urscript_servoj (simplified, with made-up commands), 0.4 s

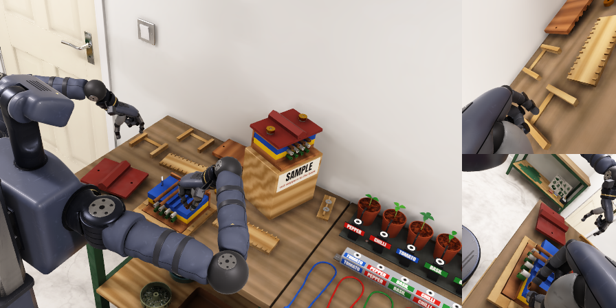R joints 95 85 -86 122 128 -72 -55, 360 -259 131, 0 8 -100, 0 100 8, 1, tips 15 34 124, 16 56 126, 6 45 65, -10 42 58, -22 42 52. L joints 95 52 -93 110 72 -59 38, 560 166 93, 0 0 -100, -90 43 0, 48, tips 15 -4 124, 15 -89 125, 7 -44 74, -10 -40 66, -21 -39 60. Torso joints 620. Base. Camera -501 -908 1153, 68 41 -61, 56 -83 7
right: servoj([1.6504, 1.4750, -1.4925, 2.1353, 2.2391, -1.2571, -0.9617])
right: rq_move(251)
right: set_thumb([0.015, 0.034, 0.124])
right: set_index([0.016, 0.056, 0.126])
right: set_middle([0.006, 0.045, 0.065])
right: set_ring([-0.010, 0.042, 0.058])
right: set_little([-0.022, 0.042, 0.052])
left: servoj([1.6565, 0.9163, -1.6253, 1.9124, 1.2482, -1.0235, 0.6573])
left: rq_move(129)
left: set_thumb([0.015, -0.004, 0.124])
left: set_index([0.015, -0.089, 0.125])
left: set_middle([0.007, -0.044, 0.074])
left: set_ring([-0.010, -0.040, 0.066])
left: set_little([-0.021, -0.039, 0.060])
set_torso([0.620])
set_base([0.000, 0.000, 0.0000])

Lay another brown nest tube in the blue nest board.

right: servoj([1.7735, 1.3247, -1.6694, 2.2443, 2.0863, -1.1029, -0.7324])
right: rq_move(255)
right: set_thumb([0.016, 0.042, 0.122])
right: set_index([0.017, 0.049, 0.123])
right: set_middle([0.006, 0.044, 0.065])
right: set_ring([-0.010, 0.042, 0.057])
left: servoj([1.6591, 0.9151, -1.6212, 1.9138, 1.2507, -1.0293, 0.6580])
left: set_middle([0.007, -0.044, 0.075])
set_torso([0.618])
set_base([0.000, 0.000, -0.0004])
